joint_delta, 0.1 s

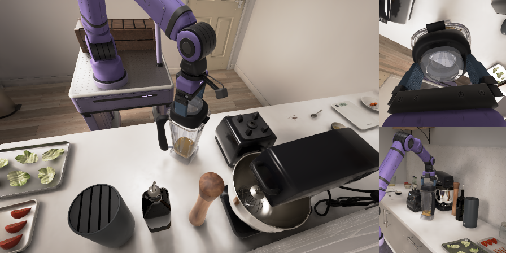R joints -11 28 25 90 -13 64 -5, 790 233 1213, 1 0 -100, 69 -72 0, 94. Camera 1188 86 1580, -61 24 -75, 27 96 9

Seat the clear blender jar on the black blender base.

R502496501500502505498500
